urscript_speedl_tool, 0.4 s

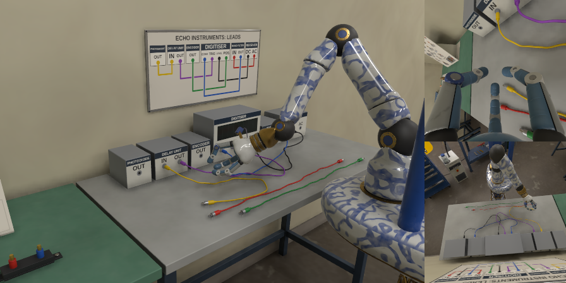R 19 459 1087, -82 56 13, 55 83 -6, 30, tips 0 -23 146, 20 11 147, -20 11 146. Base. Camera 1435, 1 33 95, 100 -2 0

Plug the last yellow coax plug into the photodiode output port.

speedl(in_tool([-0.069, 0.110, -0.045, -0.04, -0.52, -0.36]), a=5)
rq_move(202)
set_thumb([0.000, 0.000, 0.000])
set_index([0.000, 0.000, 0.000])
set_middle([0.000, 0.000, 0.000])
set_base([0.000, 0.000, 0.000])
